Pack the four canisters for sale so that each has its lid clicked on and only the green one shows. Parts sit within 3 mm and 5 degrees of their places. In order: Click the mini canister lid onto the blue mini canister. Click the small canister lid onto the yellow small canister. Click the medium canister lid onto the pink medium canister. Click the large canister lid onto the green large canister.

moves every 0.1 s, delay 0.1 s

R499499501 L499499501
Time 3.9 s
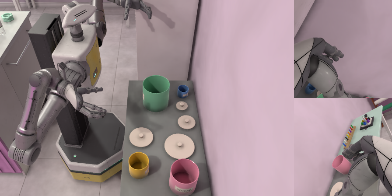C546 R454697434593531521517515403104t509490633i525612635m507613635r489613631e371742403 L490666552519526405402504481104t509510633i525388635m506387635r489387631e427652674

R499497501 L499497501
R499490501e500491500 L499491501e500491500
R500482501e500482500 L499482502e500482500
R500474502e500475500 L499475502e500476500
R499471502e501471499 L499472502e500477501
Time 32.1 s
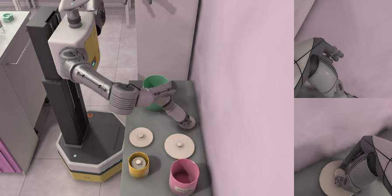C546 R554777472539588529559500419007t516534634i517567635m507547569r489545561e477683422 L490646552519526405402504481104t509510633i525388635m506387635r489387631e427632675

Rt501520493m500501499
Rt501520494
Rt501520493
R498494500500501500500t502526490i504475490
R498485499500503500500t503527489i505474489
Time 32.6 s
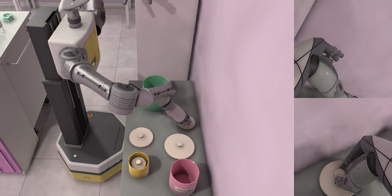C546 R554777472539588529559500419008t516534634i517567635m507549568r488547560e477683422 L490646552519526405402504481104t509510633i525388635m506387635r489387631e427632675

R493476494500507500500t503528489i505473489
R484471485499512500500t502528489
R475470475499515500500t502528489e482480490
R468474468500514500500t502528489
R465479463500512500500t503528489
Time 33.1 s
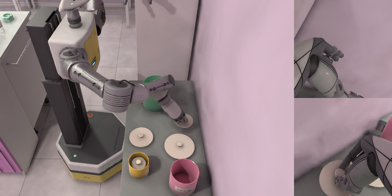C546 R547764464543588521544500410007t516534633i518567635m507549568r488547560e472676419 L490646552519526405402504481104t509510633i525388635m506387635r489387631e427632675

R463483460500511500500t503528489
R462486460500510501500t503528489
R462487460500511501500t503528489
R462488460499512500500t503528489e458491482
R462488461499512500500t503528489e457492484
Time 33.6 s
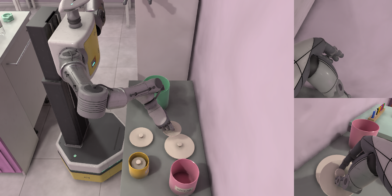C546 R528756444546588513526500404007t516534633i518567635m507549568r488547560e451671408 L490646552519526405402504481104t509510633i525388635m506387635r489387631e427632675

R462488461500512500500t503528489e455494486
R462488460500512501500t503528489
R462488460500512501500t503528489
R462489461499510500500t503528489
R463490460499509500500t503528489
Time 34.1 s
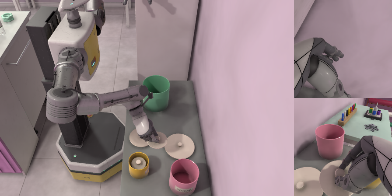C546 R509751424548588503506500400007t516534633i518567635m507549568r488547560e427668401 L490646552519526405402504481104t509510633i525388635m506387635r489387631e427632675

R462491460499510500500t503528489
R464494463500512500500t504528489
R468500468500514500500t504528489
R478505477500513500500t504528489
R488507489499510501500t504528489
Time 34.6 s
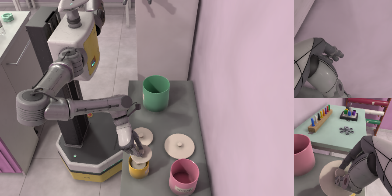C546 R492749404548587494486500401007t516535633i518567635m507549568r488547560e402670400 L490646551519526405402504481104t509510633i525388635m506387635r489387631e427632675

R496506497499506501500t504528489
R499502500499503500500t504528489
Rt504528489
Rt504528489
Rt504528489
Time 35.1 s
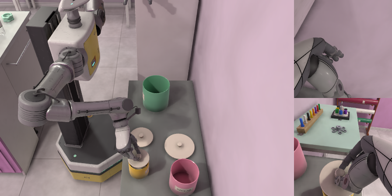C546 R490751402547588489479499402007t516535633i518567635m507549568r488547560e403670400 L490646551519526405402504481104t509510633i525388635m506387635r489387631e427632675

Rt504528489
Rt504528489
R500499502t504528489
Rt504528489
Rt504528489
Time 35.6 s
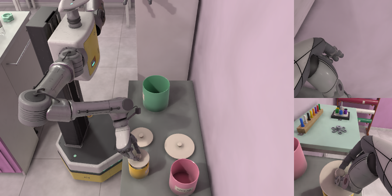C546 R490751403547588489479499402007t516535633i518567635m507549568r488547560e403670400 L490646551519526405402504481104t509510633i525388635m506387635r489387631e427632675

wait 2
R499502501
R498506501
R498508501
R498508501
R499506501
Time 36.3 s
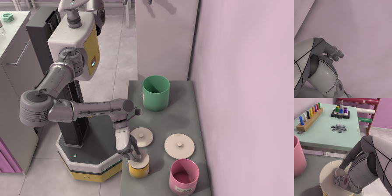C546 R490754403547588489479499402007t516535633i518567635m507549568r488547560e405670399 L490646551519526405402504481104t509510633i525388635m506387635r489387631e427632675

R499505501
R499504501
R499505501
R499507501
R499509501
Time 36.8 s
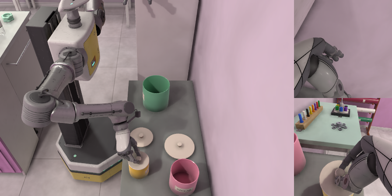C546 R490757403547587489479499402007t516535633i518567635m507549568r488547560e406670399 L490646552519526405402504481104t509510633i525388635m506387635r489387631e427632675

R499513501
R499516500t503526490i504471488
R499516500t503526490
R499515499501500502500t502525490
Rt502526490
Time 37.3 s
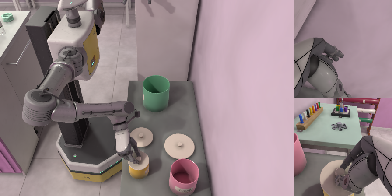C546 R490757403549587488479499402006t516536633i516568635m507549567r488547560e408671399 L489646553519526405402504481104t509510633i525388635m506387635r489387631e427631674

Rt502526490
R499514500t502526490
R499506500t502526490
R499495500t502526490
R499479500t502526490
R500463500t503527489i505472488
R502450500t503527489
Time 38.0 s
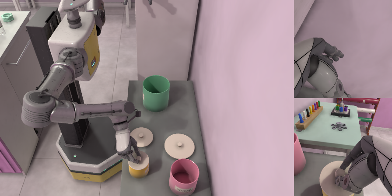C546 R490755402547588489479499402007t516535633i516567635m507548567r488547560e405670399 L490647551519526405402504481104t509510633i525388635m506387635r489387631e427632674

R505445499500501500500t503527489
R514446496t503527490
R523452493t503527489
R533460489t503527489
R540469487500500499500t504527489
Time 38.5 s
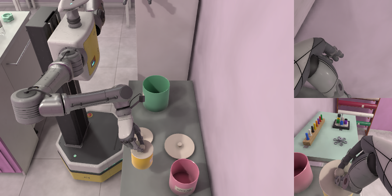C546 R495730400546588489478500403007t516535633i521567636m507549567r488547560e400668400 L490646552519526405402504481104t509510633i525388635m506387635r489387631e427632675

R546480485500501499500t504527489e538491501
R549490484
R551497484
R550503484
R547504484
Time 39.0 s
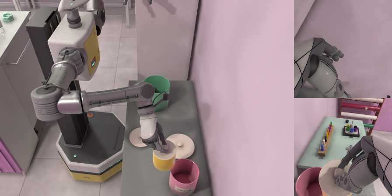C546 R519721392546588490477501403006t516535633i521567636m507549567r488547560e419665401 L490646551519526405402504481104t509510633i525388635m506387635r489387631e427632675

R541504486
R531503489e531499508
R521502493
R510499497t507528489
Rt507528489
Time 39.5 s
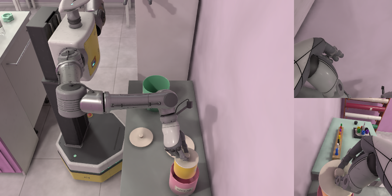C546 R538723385546588490477501403006t516535633i521567636m507549567r488547560e436664405 L490646551519526405402504481104t509510633i525388635m506387635r489387631e427632675

Rt507528489
Rt507528489
Rt508528489
Rt508528489
Rt508528489
Rt509528489
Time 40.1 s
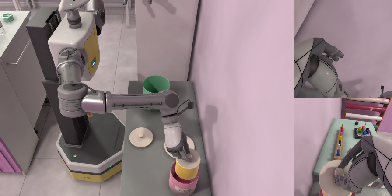C546 R539724385547588489477500403006t516535633i521567636m507549567r488547560e437664405 L490646551519526405402504481104t509510633i525388635m506387635r489387631e427632675

R498498501t509528489
Rt509528489
Rt509528489
Rt510528489
R498502502t510528489
R497510503t510528488
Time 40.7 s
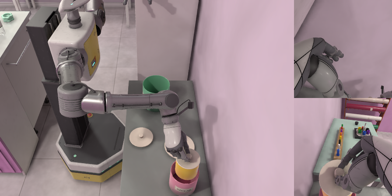C546 R539724385547588489477500403006t516535633i521567636m507549567r488547560e437664405 L490646551519526405402504481104t509510633i525388635m506387635r489387631e427632675

R497519503t511528488
R498526502t511528488
R499533502t511528488
R499537502t511528488
R499539501t512528488
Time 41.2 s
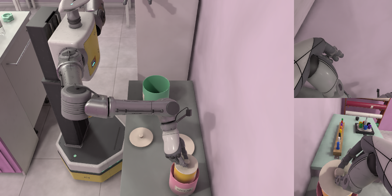C546 R539737385547588489477500403006t516536633i521568636m507549567r488547560e439667404 L490646551519526405402504481104t509510633i525388635m506387635r489387631e427632675

R499537500t512528488i501471487
R499532501t512528488
R499523501t513528488
R498513501t513528488i503473488
R498504501t513528488i504473489
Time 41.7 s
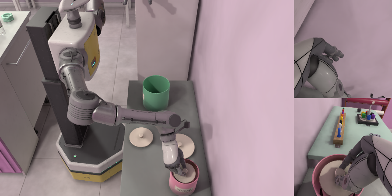C546 R539754385547588489477500403006t516535633i518567635m507549567r488547560e443674404 L490646551519526405402504481104t509510633i525388635m506387635r489387631e427632675

Rt513528488
Rt513528488i501471487
Rt513528488i505473489
Rt513528488
Rt514527488i503472488
